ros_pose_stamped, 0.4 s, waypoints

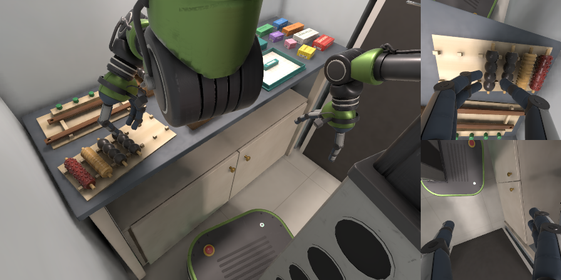R 176 -211 804, 21 2 -98, 97 10 21, 126, tips 0 -75 146, 12 74 147, -12 74 147. L 366 308 879, -6 12 -99, -40 91 14, 30, tips 0 24 146, 12 -23 147, -12 -23 147. Base. Camera -121 314 1350, 57 -31 -76, -43 -90 5
right_pose: {position: {x: 0.1755, y: -0.2108, z: 0.8043}, orientation: {x: 0.667, y: 0.738, z: 0.080, w: 0.070}}
right_gripper: {position: 0.1261}
right_thumb: {thumb_x: 0.0000, thumb_y: -0.0749, thumb_z: 0.1456}
right_index: {index_x: 0.0115, index_y: 0.0737, index_z: 0.1467}
right_middle: {middle_x: -0.0115, middle_y: 0.0737, middle_z: 0.1467}
left_pose: {position: {x: 0.3661, y: 0.3079, z: 0.8790}, orientation: {x: 0.206, y: -0.976, z: -0.068, w: 0.018}}
left_gripper: {position: 0.0298}
left_thumb: {thumb_x: 0.0000, thumb_y: 0.0242, thumb_z: 0.1457}
left_index: {index_x: 0.0115, index_y: -0.0227, index_z: 0.1470}
left_middle: {middle_x: -0.0115, middle_y: -0.0226, middle_z: 0.1470}
base: {forward: 0.0000, left: 0.0000, turn_left: 0.000}

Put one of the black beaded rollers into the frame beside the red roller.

right_pose: {position: {x: 0.1758, y: -0.2110, z: 0.8042}, orientation: {x: 0.667, y: 0.738, z: 0.079, w: 0.069}}
right_index: {index_x: 0.0115, index_y: 0.0736, index_z: 0.1468}
right_middle: {middle_x: -0.0115, middle_y: 0.0736, middle_z: 0.1468}
left_pose: {position: {x: 0.3657, y: 0.3139, z: 0.8305}, orientation: {x: 0.204, y: -0.976, z: -0.078, w: 0.014}}
left_gripper: {position: 0.0297}
left_thumb: {thumb_x: 0.0000, thumb_y: 0.0236, thumb_z: 0.1459}
left_index: {index_x: 0.0115, index_y: -0.0232, index_z: 0.1473}
left_middle: {middle_x: -0.0115, middle_y: -0.0230, middle_z: 0.1473}
base: {forward: 0.0001, left: 0.0001, turn_left: 0.000}
